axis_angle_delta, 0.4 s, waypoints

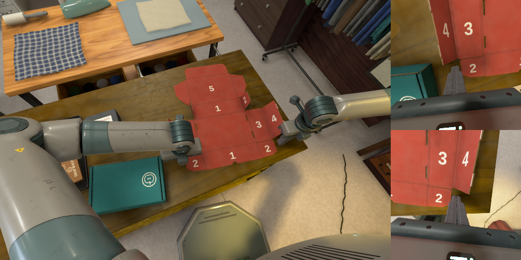R 425 -242 34, 1 0 -100, 0 -100 0, 0. L 424 180 34, 1 -1 -100, 0 -100 1, 0. Base. Camera 214 212 781, 40 -14 -91, -21 -98 5

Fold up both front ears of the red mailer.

right position: 0.0 0.9 -2.4; rotation: -0.05 0.34 0.94 0.8; gripper: 0.5
left position: -0.4 -0.9 -2.5; rotation: 0.34 0.05 0.94 0.8; gripper: 0.0
base: 0.0 0.0 0.0
